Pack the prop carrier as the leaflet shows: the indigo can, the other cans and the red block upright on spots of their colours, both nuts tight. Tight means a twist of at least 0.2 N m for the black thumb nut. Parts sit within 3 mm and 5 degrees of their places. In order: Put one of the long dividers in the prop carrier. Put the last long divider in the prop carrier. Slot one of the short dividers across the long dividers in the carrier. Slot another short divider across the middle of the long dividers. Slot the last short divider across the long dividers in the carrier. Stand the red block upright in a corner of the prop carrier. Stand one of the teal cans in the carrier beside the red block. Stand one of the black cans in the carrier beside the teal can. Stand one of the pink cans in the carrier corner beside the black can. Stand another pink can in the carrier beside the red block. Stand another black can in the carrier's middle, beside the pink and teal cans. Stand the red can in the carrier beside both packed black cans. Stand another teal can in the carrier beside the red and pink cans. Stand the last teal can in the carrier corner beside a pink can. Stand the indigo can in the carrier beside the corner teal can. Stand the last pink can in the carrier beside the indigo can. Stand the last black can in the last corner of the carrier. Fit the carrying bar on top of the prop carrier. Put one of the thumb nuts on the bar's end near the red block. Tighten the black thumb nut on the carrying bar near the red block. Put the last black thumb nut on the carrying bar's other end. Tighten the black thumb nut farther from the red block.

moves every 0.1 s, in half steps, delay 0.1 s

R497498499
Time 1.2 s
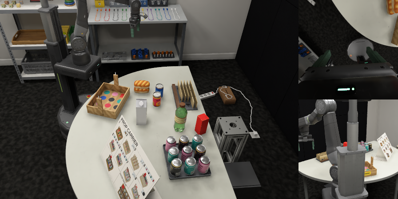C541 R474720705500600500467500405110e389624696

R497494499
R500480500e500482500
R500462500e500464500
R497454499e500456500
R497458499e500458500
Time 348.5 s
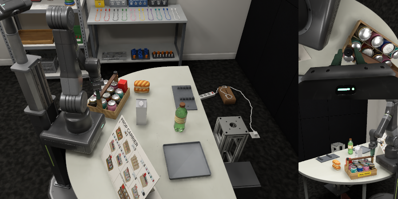C541 R421753551500600500443500582036e402610515

R500500500500392500500
R499500498500400500482
R501500497500432500500
R501500497500468500500
hold
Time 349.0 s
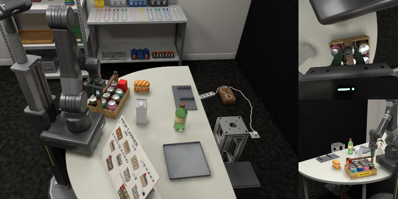C541 R421753551500600500405500532027e402611516

R500498500500510500500
R500500500501550502500
R500500500501588502500
R500500500500606500500
R502498499500610500500
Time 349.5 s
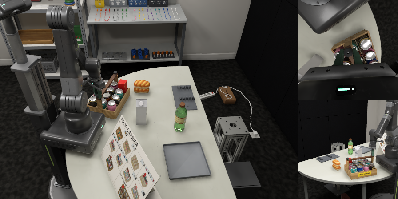C541 R421753551500600500445500584026e402611516

R502498499500610500500
R502498499500608500500
R502498499500608500500
R501498497500610500500
R501498497500610500500
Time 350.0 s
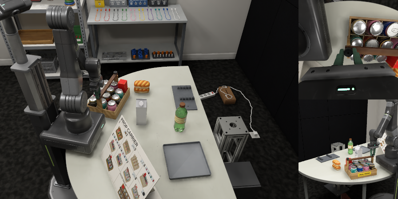C541 R421753551500600500544500590026e402611516

R501498497500608500500
R501498497500608500500
R501498497500610500500
R501498497500610500500
R501498497500610500500
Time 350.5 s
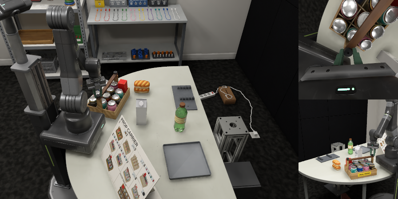C541 R421753551500600500600500509026e402611516

R501498497500608500500
R499498498500608500500
R499498498500610500500
R499498498500610500500
R499498498500608500500
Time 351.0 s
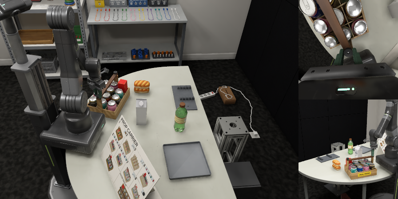C541 R421753551500600500567500425026e402611516

R499498498500608500500
R499498498500610500500
R499498498500610500500
R499498498500610500500
R499498498500608500500
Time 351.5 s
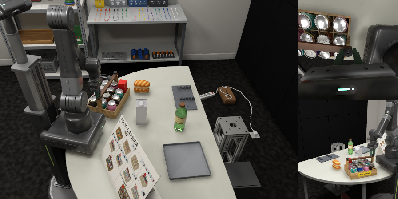C541 R421753551500600500470500405026e402611516

R499498498500608500500
R499498498502610499510
R499498498502610499509
R500498500500602500500
R500498500500564500500
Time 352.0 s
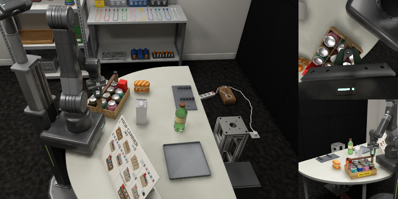C541 R421753551500600500403500474026e402611516

hold
R499500498
hold
hold
hold
R501500497501494502500
